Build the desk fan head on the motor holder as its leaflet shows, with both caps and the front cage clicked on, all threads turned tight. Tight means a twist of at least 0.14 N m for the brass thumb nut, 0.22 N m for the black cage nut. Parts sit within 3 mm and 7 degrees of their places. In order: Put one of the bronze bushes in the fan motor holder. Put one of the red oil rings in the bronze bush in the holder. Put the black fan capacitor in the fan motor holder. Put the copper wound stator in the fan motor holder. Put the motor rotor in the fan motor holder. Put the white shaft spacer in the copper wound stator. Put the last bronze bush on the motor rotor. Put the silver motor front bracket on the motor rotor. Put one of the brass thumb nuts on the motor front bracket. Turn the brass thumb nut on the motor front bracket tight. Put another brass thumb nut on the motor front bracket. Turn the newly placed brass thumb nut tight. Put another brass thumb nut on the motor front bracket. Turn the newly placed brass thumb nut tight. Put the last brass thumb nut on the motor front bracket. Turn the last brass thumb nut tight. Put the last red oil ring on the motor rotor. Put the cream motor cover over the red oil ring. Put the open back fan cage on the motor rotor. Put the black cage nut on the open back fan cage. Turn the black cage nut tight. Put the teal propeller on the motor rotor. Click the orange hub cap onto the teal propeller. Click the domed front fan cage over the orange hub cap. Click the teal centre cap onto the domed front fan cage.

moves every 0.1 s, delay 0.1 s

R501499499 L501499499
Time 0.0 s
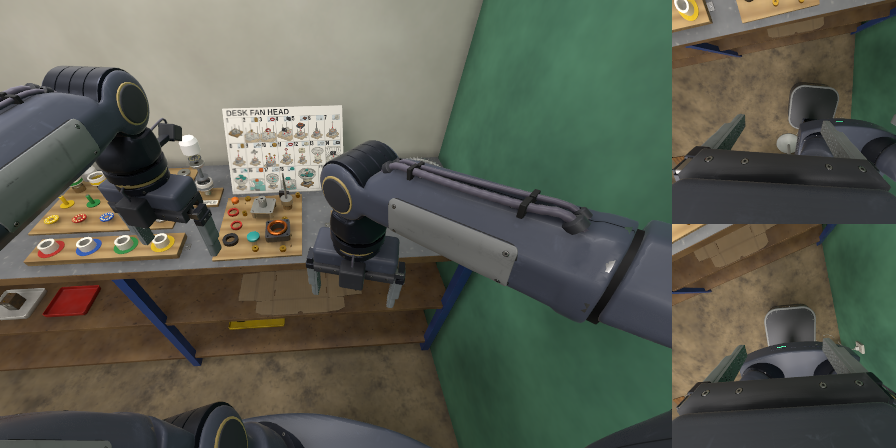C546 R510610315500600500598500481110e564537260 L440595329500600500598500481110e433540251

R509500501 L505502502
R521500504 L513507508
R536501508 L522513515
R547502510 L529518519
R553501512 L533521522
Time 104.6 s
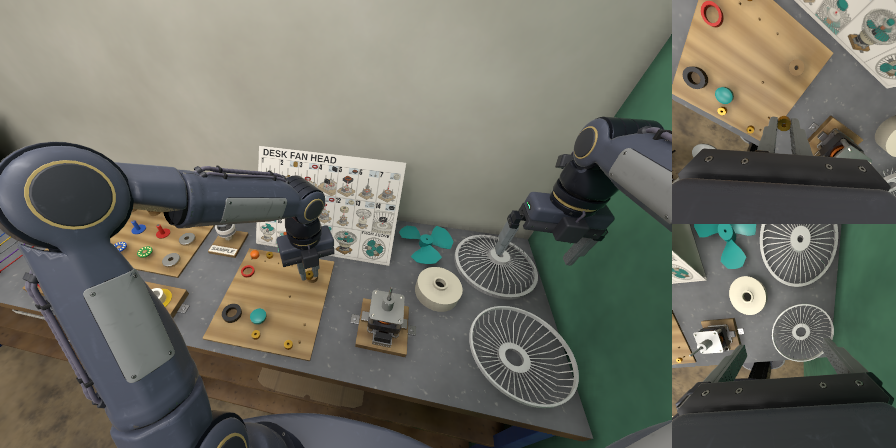C546 R595613339500600500598500480110e581541263 L488646350500600500593500536018e438548303

L527487484500481500500
L529492483500481500500
L530497483499482500500
L531499482500482499500
L531501482500481499500
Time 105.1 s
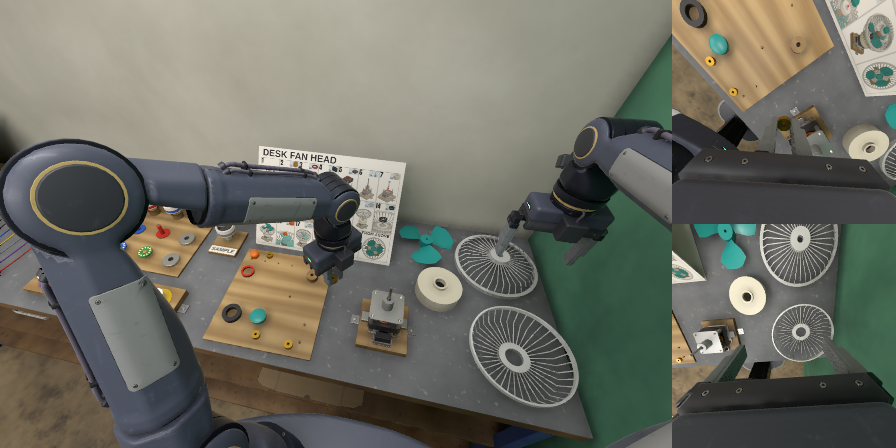C546 R595613339500600500598500480110e581541263 L503640342500600500576500565018e446546302

L530502482500481500500
L530505482500481500500
L529507483500482500500e521502506
L523511487500484499500e518503507
L515514491500487499500e516504506
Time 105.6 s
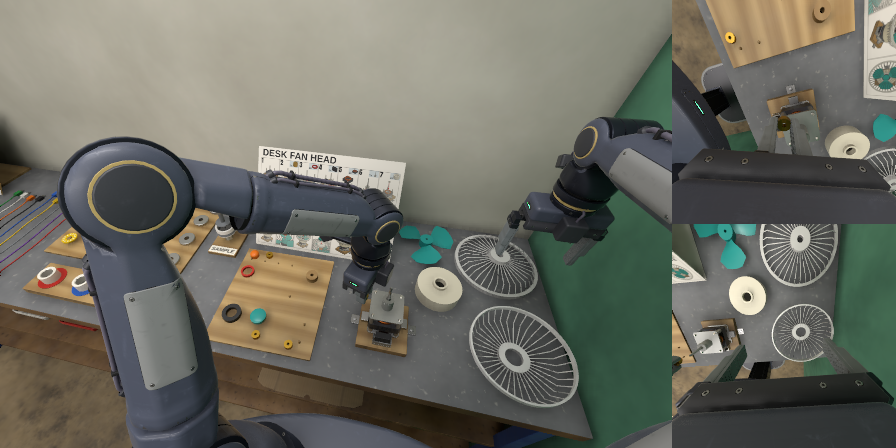C546 R595613339500600500598500480110e581541263 L519642333499600500549500587018e457546304

L507520494500492500500e513505507
L502523497500496500500
L500518499
L499511499
hold
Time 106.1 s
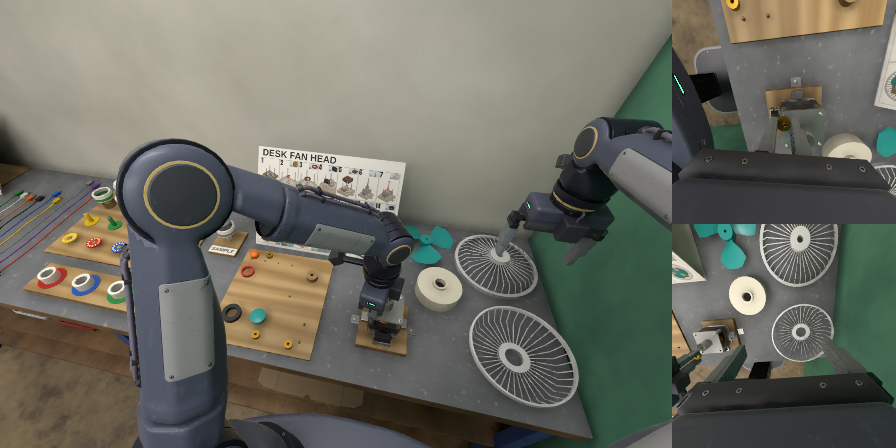C546 R595613339500600500598500480110e581541263 L523652331500600499537501593018e464549308

hold
hold
L499502499
L499505499
L499506499
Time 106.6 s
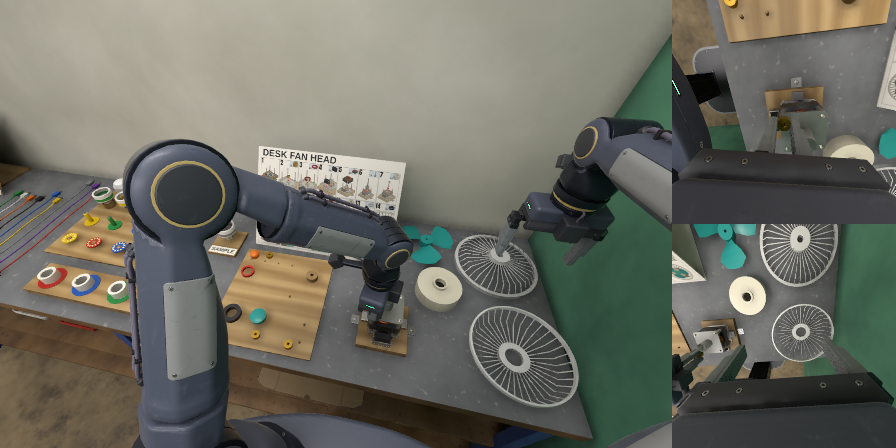C546 R595613339500600500598500480110e581541263 L523654331500600500537500593018e464549308

L499505500
L500503499
L499501499
hold
hold
L499501499500523500500
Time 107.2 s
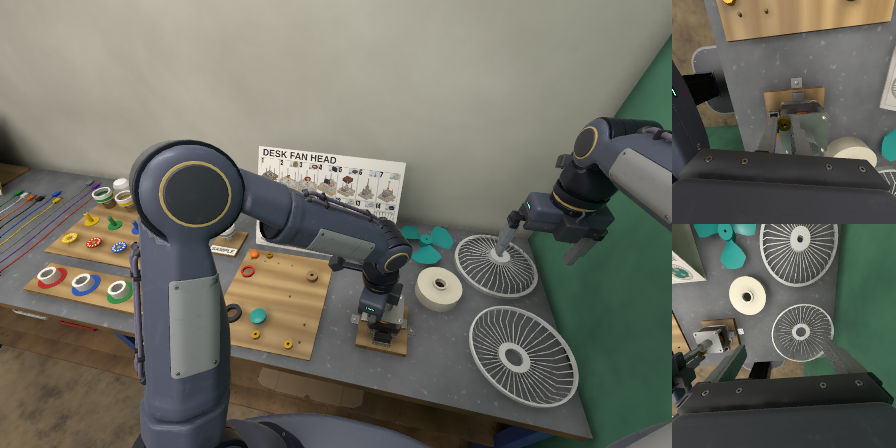C546 R595613339500600500598500480110e581541263 L523656331500600500537500593018e465550309

L499501499500546500500
L499501499500556500500e489509515
L499501499500557500500
L499501500500558500500
L499501500500558500500
